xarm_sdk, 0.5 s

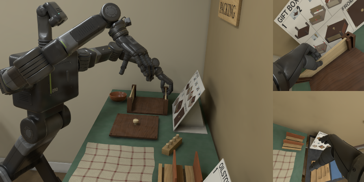R 520 -108 478, 0 0 -100, 100 0 0, 96, tips 15 -12 123, 21 106 124, 4 106 125, -13 107 122, -28 104 102. L 292 791 96, 0 -2 -100, -97 -25 0, 3, tips 16 -36 125, 22 -55 125, 4 -54 125, -13 -51 122, -27 -52 109. Base. Camera 994 -1031 766, -43 84 -32, 89 46 3
right.set_servo_cartesian([520.4, -108.1, 478.1, 180.0, 0.3, 90.0])
right.set_gripper_position(850)
right.move_thumb(14.9, -12.0, 123.1)
right.move_index(21.1, 105.6, 124.2)
right.move_middle(3.9, 106.3, 125.3)
right.move_ring(-12.5, 106.7, 121.6)
right.move_little(-28.2, 104.4, 102.2)
left.set_servo_cartesian([291.9, 791.4, 95.7, 180.0, -1.0, -75.7])
left.set_gripper_position(28)
left.move_thumb(15.5, -36.3, 124.8)
left.move_index(22.1, -54.9, 125.5)
left.move_middle(4.1, -54.0, 125.2)
left.move_ring(-12.7, -50.8, 121.8)
left.move_little(-27.5, -51.7, 109.0)
base.move(0.0, 0.0, 0.0)

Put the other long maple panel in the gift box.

right.set_servo_cartesian([520.5, -107.6, 478.1, 180.0, 0.2, 90.0])
left.set_servo_cartesian([291.9, 791.8, 94.8, 179.9, -1.0, -75.7])
left.set_gripper_position(59)
left.move_thumb(15.5, -34.9, 124.9)
left.move_index(22.5, -57.4, 125.6)
left.move_middle(4.0, -56.1, 125.6)
left.move_ring(-13.0, -52.9, 121.8)
left.move_little(-27.5, -53.6, 109.0)
